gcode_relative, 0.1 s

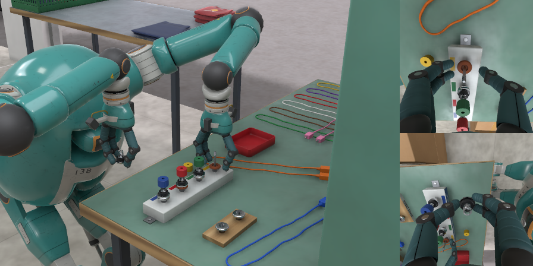R 334 -71 123, 1 1 -100, -100 -2 -1, 21, tips 0 -20 145, 12 18 146, -12 19 146. L 436 160 60, 0 0 -100, 100 1 0, 46, tips 0 32 146, 12 -31 147, -12 -31 147. Base. Camera 1192 -771 704, -60 68 -42, 75 66 0

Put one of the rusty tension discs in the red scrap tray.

T1 G91 G1 X0.0 Y0.0 Z0.0 A0.0 B0.0 C0.0 S6.3
T2 G91 G1 X-0.2 Y0.4 Z-2.0 A0.0 B0.0 C0.0 S39.1
